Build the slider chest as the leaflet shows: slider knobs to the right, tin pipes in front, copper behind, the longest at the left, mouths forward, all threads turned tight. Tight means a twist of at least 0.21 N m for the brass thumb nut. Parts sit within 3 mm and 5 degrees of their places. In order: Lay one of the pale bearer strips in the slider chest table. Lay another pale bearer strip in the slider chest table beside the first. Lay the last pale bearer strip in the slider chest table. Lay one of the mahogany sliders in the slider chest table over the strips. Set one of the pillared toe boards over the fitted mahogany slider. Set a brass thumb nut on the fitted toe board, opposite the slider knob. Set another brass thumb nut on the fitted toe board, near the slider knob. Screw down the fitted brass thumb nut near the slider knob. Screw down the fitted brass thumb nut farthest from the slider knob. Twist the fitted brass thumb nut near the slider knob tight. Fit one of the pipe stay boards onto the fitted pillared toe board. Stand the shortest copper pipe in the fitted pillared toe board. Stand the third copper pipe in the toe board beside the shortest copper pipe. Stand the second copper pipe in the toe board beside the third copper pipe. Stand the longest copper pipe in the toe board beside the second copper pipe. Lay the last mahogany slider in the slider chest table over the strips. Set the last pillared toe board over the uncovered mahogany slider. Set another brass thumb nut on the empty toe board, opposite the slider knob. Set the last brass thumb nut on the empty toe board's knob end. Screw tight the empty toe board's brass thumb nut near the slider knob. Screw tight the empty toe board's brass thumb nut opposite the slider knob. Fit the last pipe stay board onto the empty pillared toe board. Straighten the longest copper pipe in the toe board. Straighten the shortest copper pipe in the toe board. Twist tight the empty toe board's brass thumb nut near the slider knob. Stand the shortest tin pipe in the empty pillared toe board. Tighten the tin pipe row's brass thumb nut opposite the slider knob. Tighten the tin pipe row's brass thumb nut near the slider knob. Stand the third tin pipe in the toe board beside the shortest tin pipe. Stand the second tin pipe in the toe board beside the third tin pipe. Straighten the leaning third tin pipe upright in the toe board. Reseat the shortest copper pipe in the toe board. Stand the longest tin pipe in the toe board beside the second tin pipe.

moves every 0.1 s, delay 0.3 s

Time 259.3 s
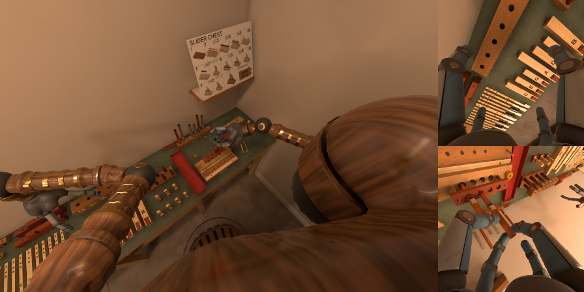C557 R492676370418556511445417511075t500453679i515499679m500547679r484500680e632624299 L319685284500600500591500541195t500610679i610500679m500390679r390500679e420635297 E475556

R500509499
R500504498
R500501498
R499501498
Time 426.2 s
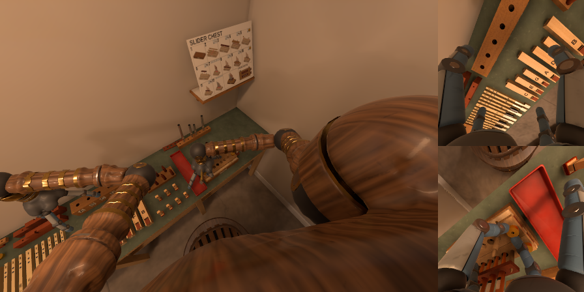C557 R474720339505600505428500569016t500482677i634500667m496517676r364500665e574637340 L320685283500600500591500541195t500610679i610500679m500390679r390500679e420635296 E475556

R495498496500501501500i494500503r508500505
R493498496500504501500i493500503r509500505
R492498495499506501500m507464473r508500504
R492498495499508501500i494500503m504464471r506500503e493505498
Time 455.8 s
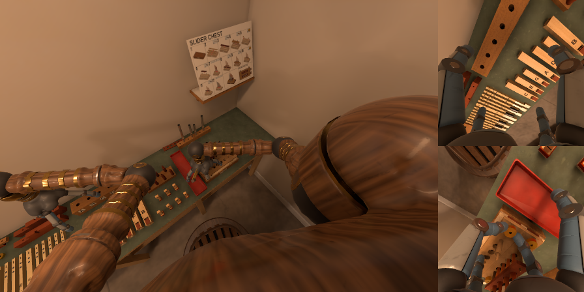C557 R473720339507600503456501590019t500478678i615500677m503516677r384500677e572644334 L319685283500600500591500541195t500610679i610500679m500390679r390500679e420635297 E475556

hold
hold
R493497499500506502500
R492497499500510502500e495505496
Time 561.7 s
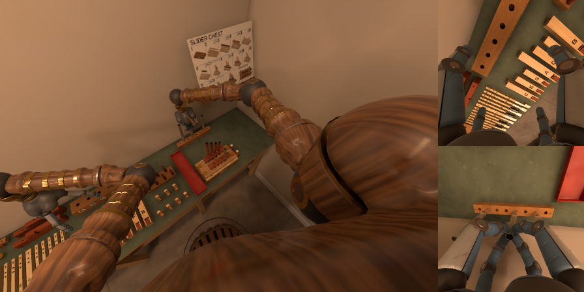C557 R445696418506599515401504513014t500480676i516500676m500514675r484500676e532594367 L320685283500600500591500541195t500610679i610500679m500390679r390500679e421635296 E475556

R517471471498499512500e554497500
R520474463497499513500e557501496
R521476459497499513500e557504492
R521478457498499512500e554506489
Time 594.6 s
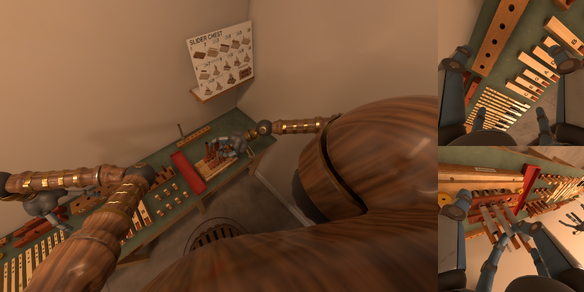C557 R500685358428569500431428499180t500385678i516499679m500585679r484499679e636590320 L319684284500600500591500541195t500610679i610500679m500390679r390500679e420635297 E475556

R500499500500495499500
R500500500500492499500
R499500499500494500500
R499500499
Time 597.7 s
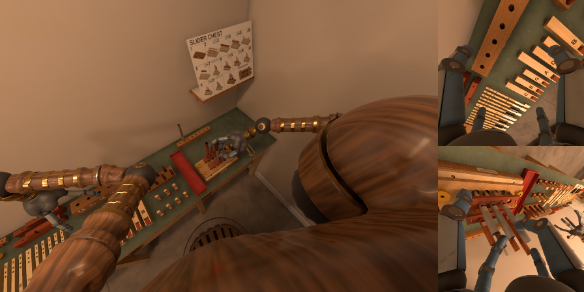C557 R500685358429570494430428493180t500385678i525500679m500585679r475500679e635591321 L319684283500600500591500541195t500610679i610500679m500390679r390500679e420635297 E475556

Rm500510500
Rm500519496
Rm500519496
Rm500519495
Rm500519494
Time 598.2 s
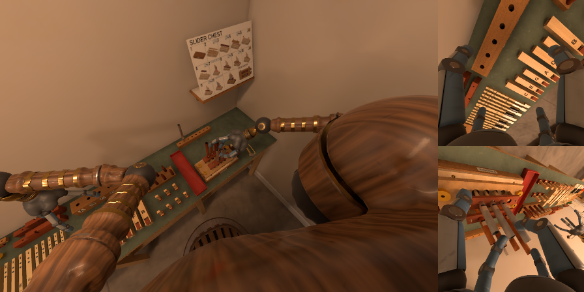C557 R500685358429570494430428493185t500385678i525500679m500589679r475500679e635591321 L319684283500600500591500541195t500610679i610500679m500390679r390500679e420635297 E475556

Rm500518493
Rm500518491
Rm500515493
Rm500511495
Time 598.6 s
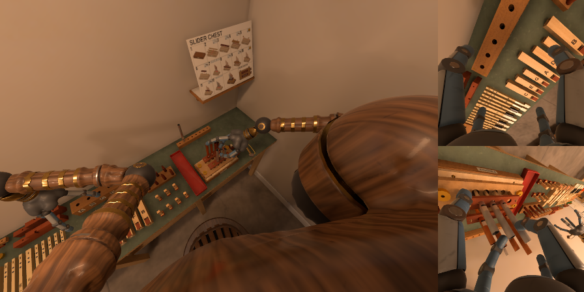C557 R500685358429570494430428493195t500385678i525500679m500611674r475500679e635591321 L319684283500600500591500541195t500610679i610500679m500390679r390500679e420635297 E475556

Rm500507497
Rm500507497
Rm500507497
R500498498m500506497
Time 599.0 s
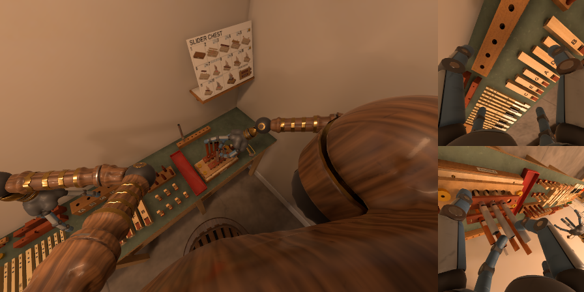C557 R500685358429570494430428493195t500385678i525500679m500631665r475500679e635591321 L319684283500600500591500541195t500610679i610500679m500390679r390500679e420635297 E475556

R500492498m500503498
R499486499
R500482499
R500481501500498500500e500489504
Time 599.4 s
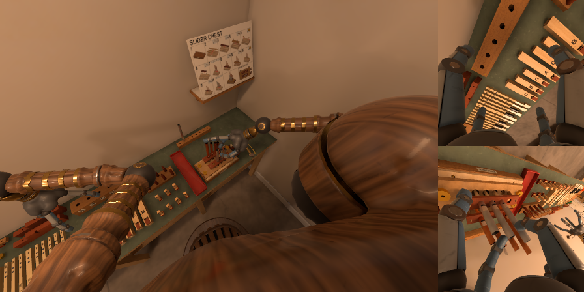C557 R500685358429570494430428493195t500385678i525500679m500638662r475500679e635591321 L319685283500600500591500541195t500610679i610500679m500390679r390500679e420635297 E475556

R500487507500492499500
R499495512501486498500
R498497515501483498500
R498497515501482498500
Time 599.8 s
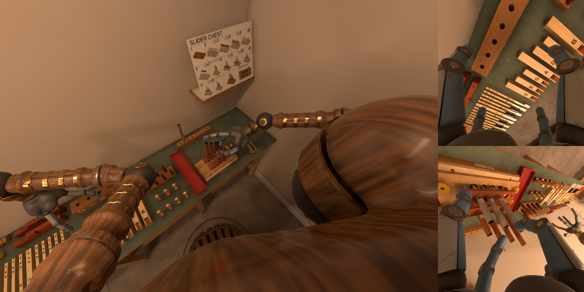C557 R500678359429570492430429491195t500385678i525500679m500639661r475500679e636587321 L319685284500600500591500541195t500610679i610500679m500390679r390500679e420635297 E475556

R499497515501482498500e478505525
R498498514501483498500e476501527
R497501515501483498500e472501529
R496505515501483498500
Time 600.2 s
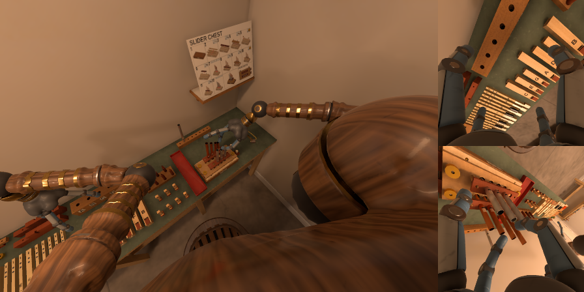C557 R500677365435572476433431473195t500385678i525500679m500639661r475500679e630590328 L319685283500600500591500541195t500610679i610500679m500390679r390500679e420635296 E475556

R494510516501483498500
R493514517501483497500
R493515517502483497500
R493515514502484498500e462503525
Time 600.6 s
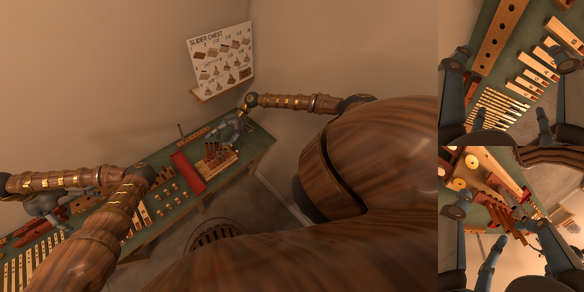C557 R500678371444574463440433457195t500385678i525500679m500639661r475500679e619591339 L319685283500600500591500541195t500610679i610500679m500390679r390500679e420635296 E475556

R494512505501491499500
R495508497501497499500
R496507493
R496506493
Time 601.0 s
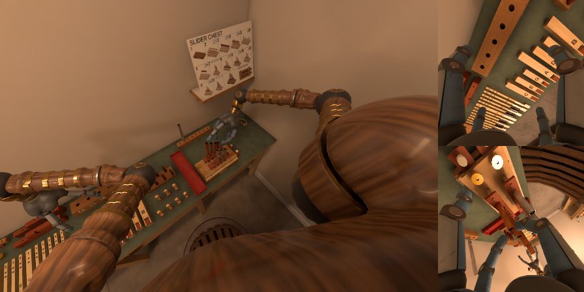C557 R498685378458576450452435441195t500385678i525500679m500639661r475500679e604594350 L320685283500600500591500541195t500610679i610500679m500390679r390500679e420635296 E475556

R495507494
R495507494
R497504496
hold
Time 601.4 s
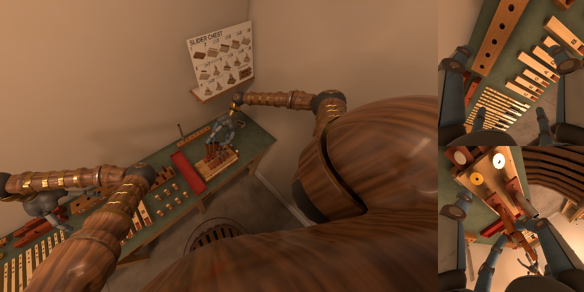C557 R496689377459577450452436440195t500385678i525500679m500639661r475500679e601596352 L320685283500600500591500541195t500610679i610500679m500390679r390500679e420635296 E475556

hold
hold
hold
R500499499
R501499500
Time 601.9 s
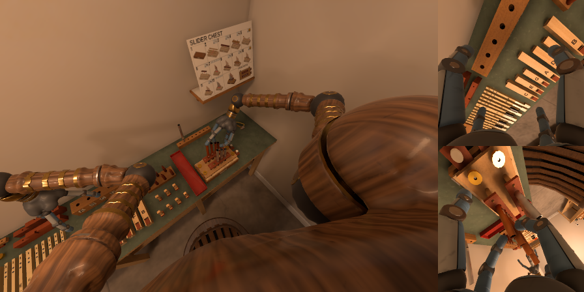C557 R495690376459577450452436440195t500385678i525500679m500639661r475500679e601597351 L320685283500600500591500541195t500610679i610500679m500390679r390500679e420635296 E475556

hold
hold
hold
Ri492500500r508500500
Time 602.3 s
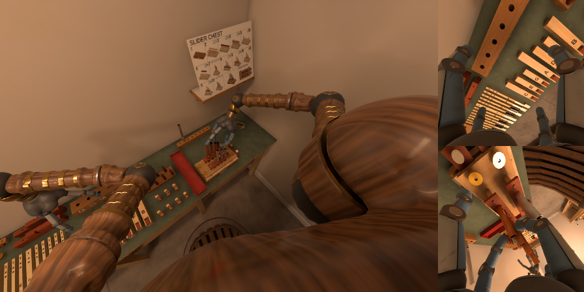C557 R495690376459577450452436440195t500385678i525500679m500639661r475500679e601597351 L320685283500600500591500541195t500610679i610500679m500390679r390500679e420635296 E475556

hold
Ri492500500r508500500
Ri494500500r506500500
hold
Ri496500499r504500499
Ri494501498r506499497
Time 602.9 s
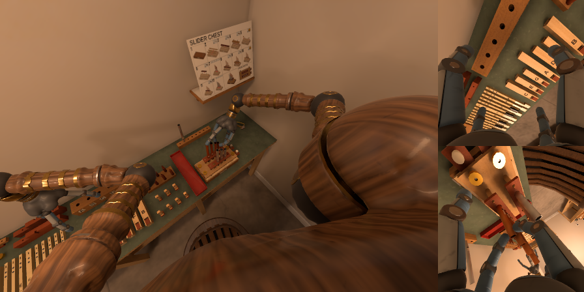C557 R495690376459577450452436440195t500385678i518500679m500639661r482500679e601597351 L320685283500600500591500541195t500610679i610500679m500390679r390500679e420635296 E475556

Ri492501497r507499496
Ri491501496r509499495
Ri490501494r510499494
Ri491500494r511499493
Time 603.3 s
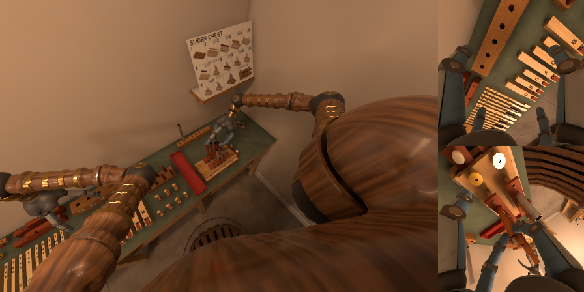C557 R495690376459577450452436440195t500385678i517500680m500639661r483500680e601597351 L320685283500600500591500541195t500610679i610500679m500390679r390500679e420635296 E475556

hold
hold
hold
hold
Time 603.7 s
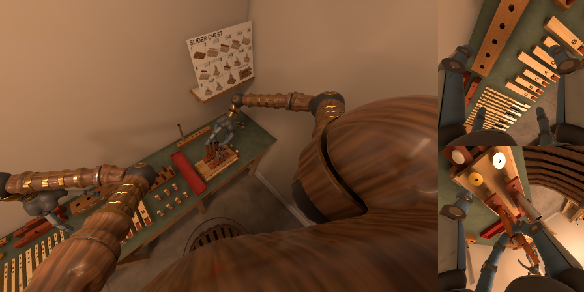C557 R495690376459577450452436440195t500385678i516500680m500639661r484499679e601597351 L320685283500600500591500541195t500610679i610500679m500390679r390500679e420635296 E475556

hold
hold
hold
R501499499500499501500
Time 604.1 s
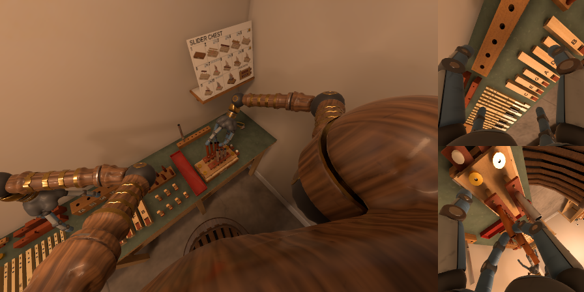C557 R495690376459577450452436440195t500385678i517500680m500639661r485499678e601597351 L320685283500600500591500541195t500610679i610500679m500390679r390500679e420635296 E475556

R502498499500498502500
R503499499500497503500
R503499499500496504500
hold
hold
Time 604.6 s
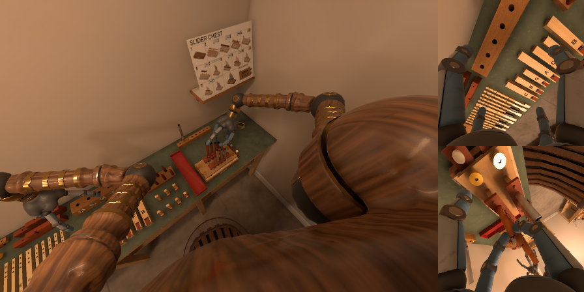C557 R496690376459576449454435440195t500385678i517500680m500639661r485499678e601598351 L320685283500600500591500541195t500610679i610500679m500390679r390500679e420635296 E475556

hold
R499499499500493500500
R499499499500488500500e478497514
R498500499500489499500
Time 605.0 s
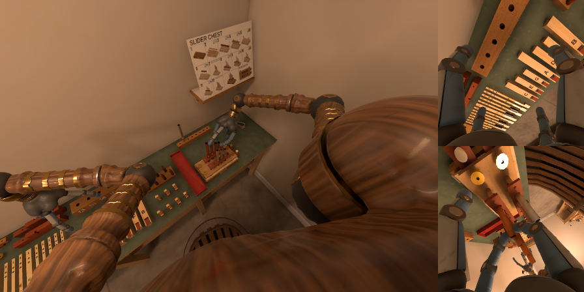C557 R497690376458574448459433438195t500385678i517500680m500639661r485499678e601599350 L320685283500600500591500541195t500610679i610500679m500390679r390500679e420635296 E475556

R498500500500493499500
R499500499
R500500498
hold
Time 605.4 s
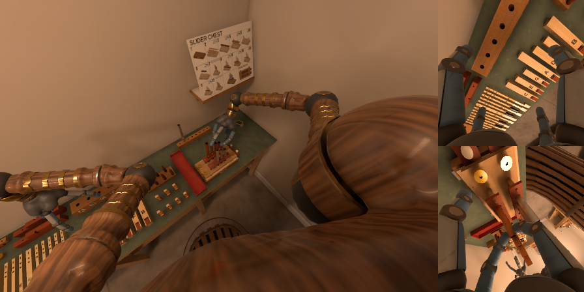C557 R497690376465574443467433434195t500385678i517500680m500639661r485499678e596598354 L320685283500600500591500541195t500610679i610500679m500390679r390500679e420635296 E475556

hold
hold
hold
hold
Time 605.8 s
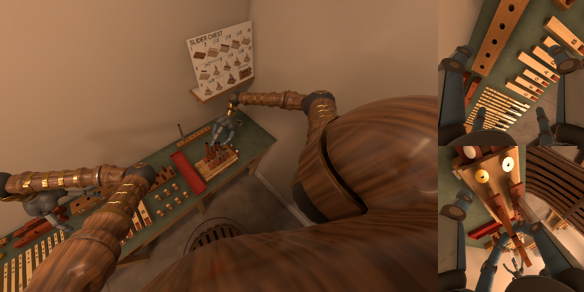C557 R497691376467574442468433433195t500385678i517501680m500639661r485499678e595598355 L320685283500600500591500541195t500610679i610500679m500390679r390500679e420635296 E475556

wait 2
Ri501500500r498500500
Ri508500500r492500500
Ri508500500
Ri508500500r492500500
Ri504499500r493500501
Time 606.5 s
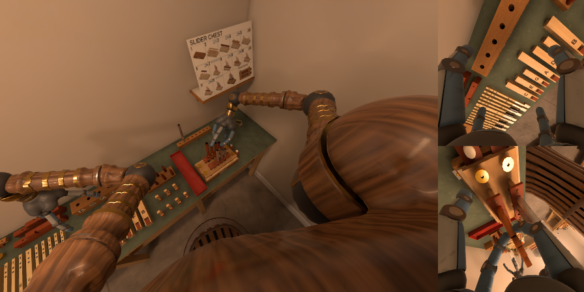C557 R497691376467574442468433433195t500385678i517501680m500639661r485499678e595598355 L320685283500600500591500541195t500610679i610500679m500390679r390500679e420635296 E475556

Ri501499500r496501501
Ri499499500r499501501
hold
hold
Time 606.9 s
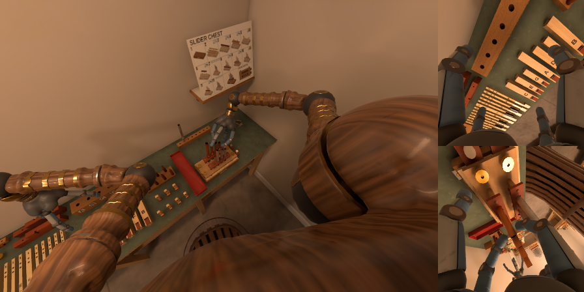C557 R497691376467574442468433433195t500385678i526501679m500639661r476499678e595598355 L320685283500600500591500541195t500610679i610500679m500390679r390500679e420635296 E475556

hold
R503493503t500516501i498500499m500464518r502500500
R505485508t500522501m500459518
R506477510t500522500m500462514
R505471509501500500500t500518499i499500500m500478504e501483505
R504465508501501499500t500516500m500485501e503477505
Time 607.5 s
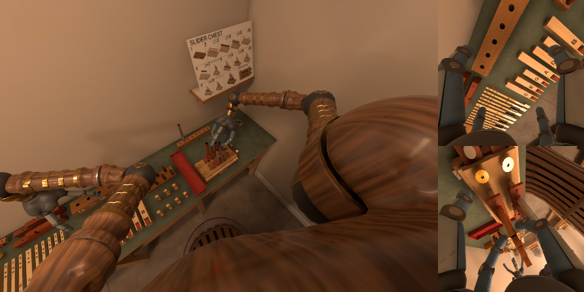C557 R497691376467574442468433433195t500385678i525500679m500639661r475500679e595598355 L320685283500600500591500541195t500610679i610500679m500390679r390500679e420635296 E475556

R502464507501502498500t500517500m500487500e502477505
R494474504503505494500t500516500m500487500
R486487502505510490500t500513500m500487500
R478495500506512488500t500512500m500487500
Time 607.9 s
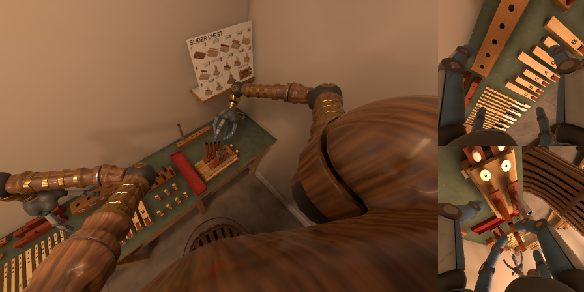C557 R500678381467575443467434432157t500416679i523500679m500593679r477500679e597590355 L320685283500600500591500541195t500610679i610500679m500390679r390500679e420635296 E475556

R474497500506513489500t500512500m500487500
R472498500506513490500t500512500m500487500e478481513
R473499501506512491500t500512500m500488500e476479513
R473499502506512492500t500512500m500488500
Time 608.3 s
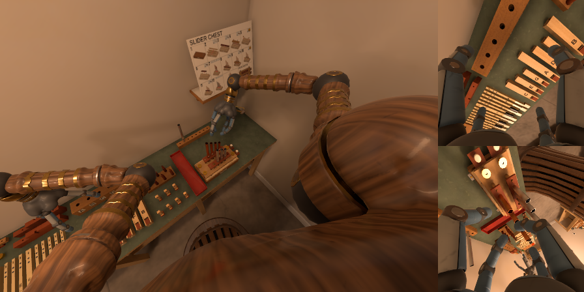C557 R495671384471583452450444434124t500434679i523500679m500578678r477500679e596580358 L319685283500600500591500541195t500610679i610500679m500390679r390500679e420635296 E475556

R472499501506512493500t500512500m500488500
R473499502506512493500t500512500m500488500
R473499502505512493500t500512500m500488500e468485511
R473499502505512494500t500512500m500489500e468485510
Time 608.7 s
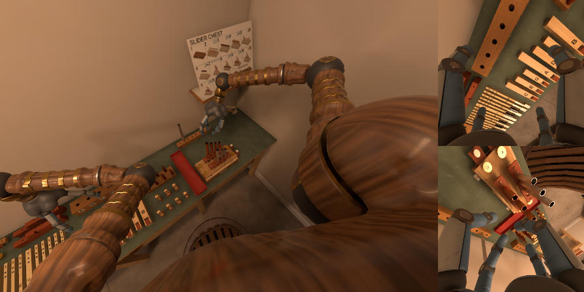C557 R485671385475589463433456440098t500447679i523500679m500565679r477500679e587571364 L320685283500600500591500541195t500610679i610500679m500390679r390500679e420635296 E475556

R473499504506512494500t500512500m500489500e466488509
R473500504505512495500t500512500m500489500e468490507
R473499505505512495500t500505500m500489500
R475499507505512495500t500505500m500488500
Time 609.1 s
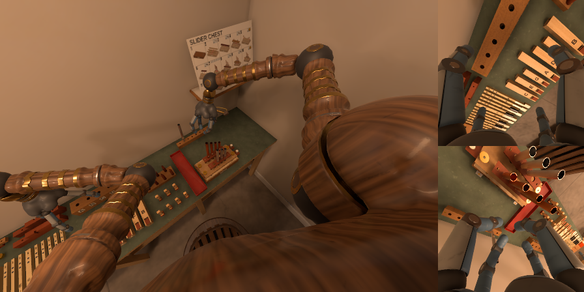C557 R471671387480595476417470453065t500464679i523500679m500549679r477500679e575564368 L320684283500600500591500541195t500610679i610500679m500390679r390500679e420635296 E475556

R475498508505512496500t500503500m500488500
R475499508504511496500m500488500
R475498510504511497500t500502499i497500499m500498499r503500499e466495502
R476498511504511497500t500507497i491500496m500494496r510500496
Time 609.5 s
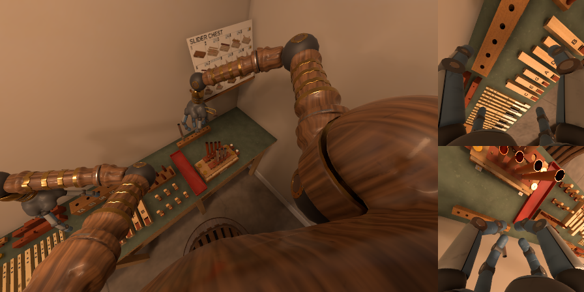C557 R460671391484598486408480467042t500474679i523500679m500536679r477500679e562558371 L320684283500600500591500541195t500610679i610500679m500390679r390500679e420635296 E475556

R477499511505511497500t500500499i501500500m500495500r500500501
R477500511505511497500t500499501i503500501m500495501r498500501
R477500511504512497500r495500502
R476499511504511498500
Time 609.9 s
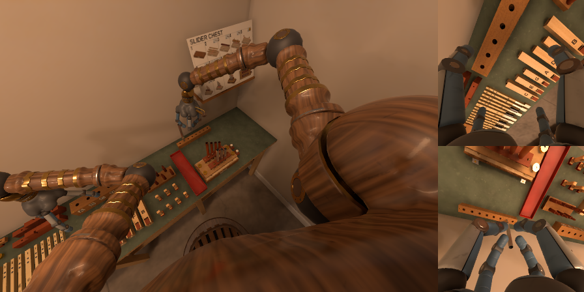C557 R449671396488599493402487483029t500479678i520500678m500527678r480500678e548556372 L320684283500600500591500541195t500610679i610500679m500390679r390500679e421635296 E475556

R477499511505511498500e466503497
R478501510505511499500e466502496
R480505509504510499500
R488515506502506499500
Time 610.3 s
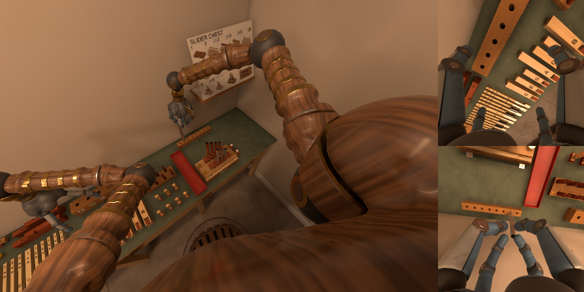C557 R439671402492600501400492499025t500478679i523500679m500523679r478500679e535556371 L320684283500600500591500541195t500610679i610500679m500390679r390500679e421635296 E475556

R495524503501503500500
R500528500e490521498
R502524499
R501513499
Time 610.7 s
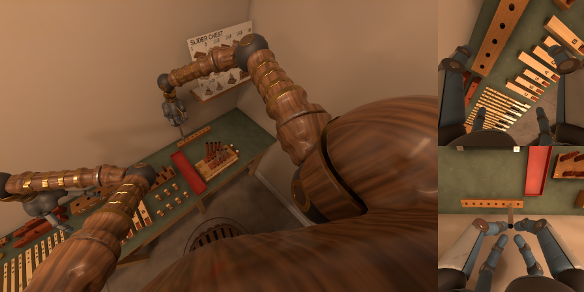C557 R431675407495600506401494513025t500478679i523500679m500523679r478500679e523559370 L320685283500600500591500541195t500610679i610500679m500390679r390500679e421635296 E475556

hold
hold
hold
hold
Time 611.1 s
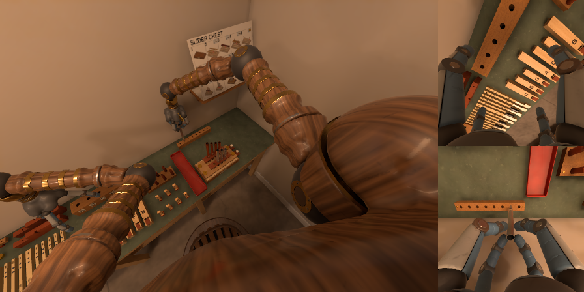C557 R430686407495600507401494514025t500478679i523500679m500523679r478500679e521566369 L320685283500600500591500541195t500610679i610500679m500390679r390500679e421635296 E475556

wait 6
R502499499
hold
R502499500
hold
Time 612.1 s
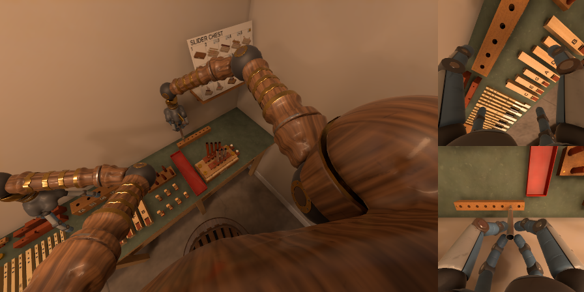C557 R430686407495600507401494514025t500478679i523500679m500523679r478500679e521566369 L320685283500600500591500541195t500610679i610500679m500390679r390500679e421635296 E475556

R501499499
Rt500503500i498500500m500498500r503500500
Rt500506500i495500500m500496500r505500500
Rm500495500r505500500
Rt500506500i495500500m500495500r506500500
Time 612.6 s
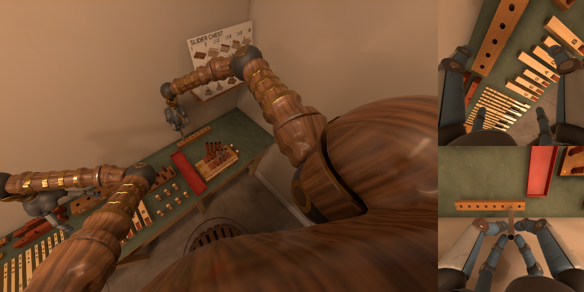C557 R430686407495600507401494514025t500478679i523500679m500523679r478500679e521566369 L320685283500600500591500541195t500610679i610500679m500390679r390500679e421635296 E475556

Rt500506500i495500500m500495500r506500500
Rt500501500i495500500m500499500r506500500
Rt500503498i497500498m500496498r503500498
Rt500505496i493500495m500491495r508500495
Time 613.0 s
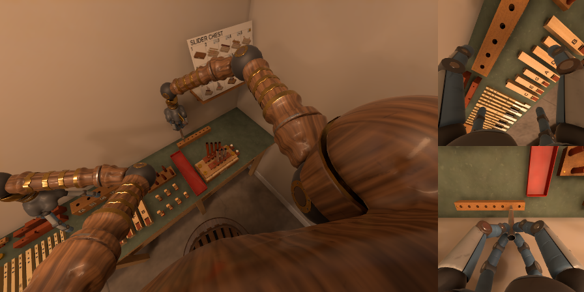C557 R430686407495600507401494514015t500483679i518500679m500519679r482500679e521566369 L320685283500600500591500541195t500610679i610500679m500390679r390500679e421635296 E475556

Rt500509495i489500493m500487493r512500492
Rt500509495i488500493m500487492r513500492
R501496499m500487493r512500493
R502486498
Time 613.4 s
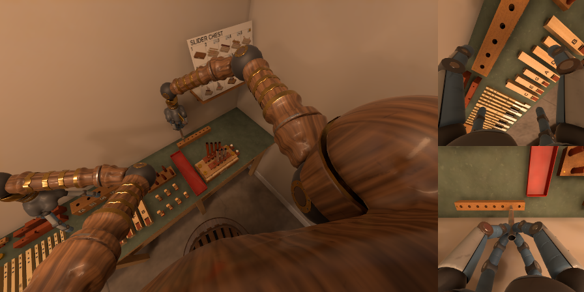C557 R430685407495600507401494514014t500485679i517500680m500518680r484500680e521566370 L320685283500600500591500541195t500610679i610500679m500390679r390500679e421635296 E475556

R504474496t500508496m500488494
R510467488e511477502
R517467479e518472502
R524471471e525470501
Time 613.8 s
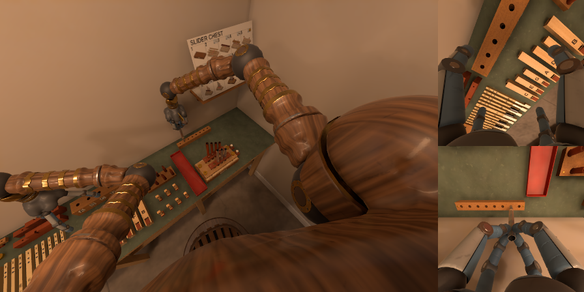C557 R431683406495600507401494514012t500486679i516500678m500517679r485500679e522564370 L320685283500600500591500541195t500610679i610500679m500390679r390500679e421635296 E475556

R529477465e527472500
R531480462e527474499
R532482460e527476498
R533484459e525476496
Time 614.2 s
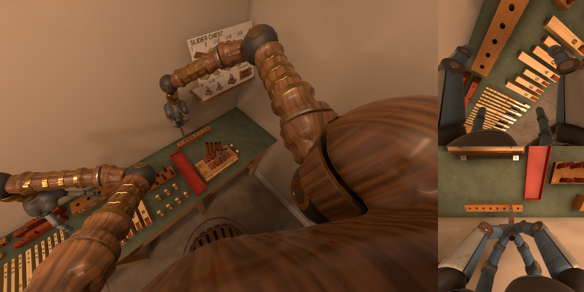C557 R437670399494600508401493514012t500486679i516500678m500517679r485500679e531551370 L320685283500600500591500541195t500610679i610500679m500390679r390500679e421635296 E475556

R533485458e530486497
R533485459e535497499
R533485459e532493497
R534486459e533498497
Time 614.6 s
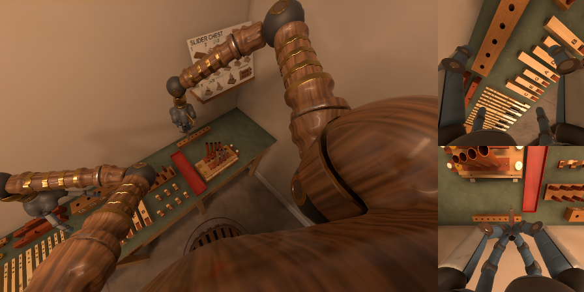C557 R450662382494600508401493514012t500486679i516500678m500517679r485500679e543537369 L320685283500600500591500541195t500610679i610500679m500390679r390500679e421635296 E475556

R535488461499500500500m500487493r511501494e538505497
R538492466e535499494
R540497470e531495492
R543505476e531497492
